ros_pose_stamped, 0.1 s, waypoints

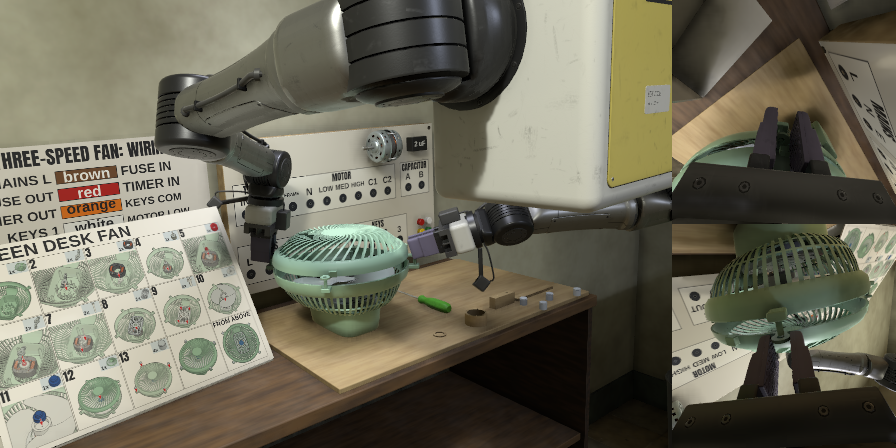R 406 -156 168, 73 62 -28, -65 76 0, 16. L 637 42 157, 12 10 -99, 65 -76 0, 16. Base. Camera -314 591 431, 77 -60 -20, -62 -78 -6
right_pose: {position: {x: 0.4057, y: -0.1558, z: 0.1680}, orientation: {x: -0.278, y: 0.749, z: 0.208, w: 0.565}}
right_gripper: {position: 0.0163}
left_pose: {position: {x: 0.6366, y: 0.0424, z: 0.1566}, orientation: {x: -0.936, y: -0.345, z: -0.072, w: 0.025}}
left_gripper: {position: 0.0163}
base: {forward: 0.0000, left: 0.0000, turn_left: 0.000}

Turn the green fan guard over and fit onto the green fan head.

right_pose: {position: {x: 0.4057, y: -0.1548, z: 0.1650}, orientation: {x: -0.279, y: 0.748, z: 0.209, w: 0.565}}
right_gripper: {position: 0.0066}
left_pose: {position: {x: 0.6366, y: 0.0424, z: 0.1536}, orientation: {x: -0.934, y: -0.349, z: -0.068, w: 0.025}}
left_gripper: {position: 0.0005}
